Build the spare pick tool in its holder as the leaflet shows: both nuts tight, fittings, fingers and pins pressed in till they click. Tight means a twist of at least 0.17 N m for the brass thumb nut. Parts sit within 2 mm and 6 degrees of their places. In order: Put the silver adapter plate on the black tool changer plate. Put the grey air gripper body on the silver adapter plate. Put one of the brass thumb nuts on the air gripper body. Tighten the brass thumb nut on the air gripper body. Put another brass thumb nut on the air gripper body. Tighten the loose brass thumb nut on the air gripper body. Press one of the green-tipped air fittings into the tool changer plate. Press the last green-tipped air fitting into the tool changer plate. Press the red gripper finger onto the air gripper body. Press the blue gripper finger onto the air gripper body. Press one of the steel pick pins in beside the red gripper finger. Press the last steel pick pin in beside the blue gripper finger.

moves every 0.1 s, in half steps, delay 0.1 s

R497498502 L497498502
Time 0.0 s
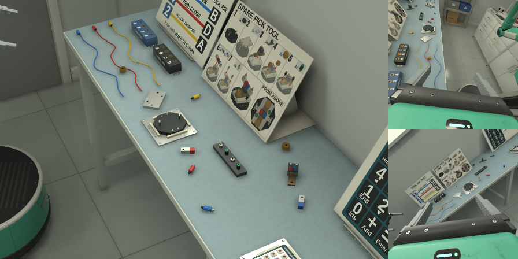C540 R372716621588540526512533406110e294771565 L385746750513554417403491479110e330782840

R497494502 L497494502
R498480501e500482500 L498482501e502484499
R498464501e500466500 L498466501e499466498
R497450502e499452498 L497450502e502454499
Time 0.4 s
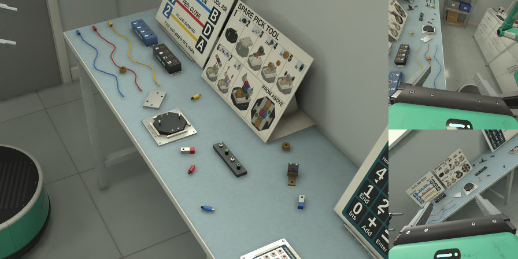C540 R372713621588540526512534407110e294769564 L385743750512554417403491479110e330780840

R495444503e500444496 L497444502e506452499
R497448502e500446496 L498448501e506452499
R498454501e499454498 L498456501e502458499
R498456501e500458500 L497458502e500460500
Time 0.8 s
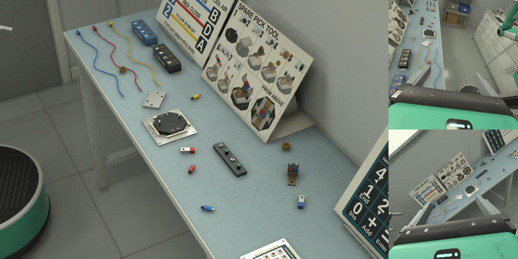C540 R372701621588540526512534407110e294756564 L385731750512554417403491479110e330768840

R497458502e500460500 L497458502e500460500
R497462502e498464501 L497462502e499462498
R497472502e499476505 L498472501e495468499
R497486502
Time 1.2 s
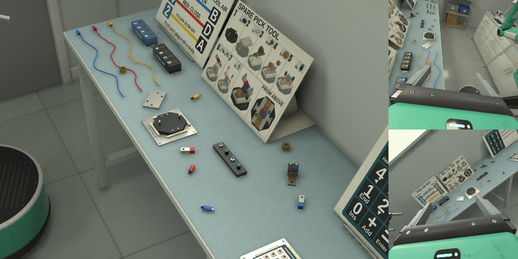C540 R372693621588540526512533407110e294748564 L385723750513554417403491479110e330760840

hold
hold
L497496502
hold
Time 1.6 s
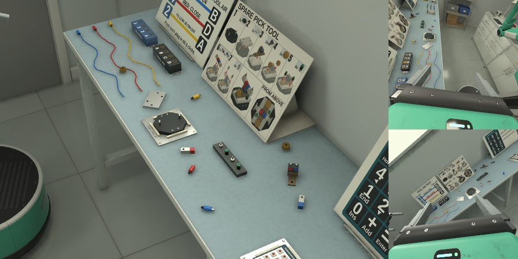C540 R372693621588540526512533407110e294748565 L385723750512554417403491479110e330759840

hold
B501497501
B503493502
B505488503
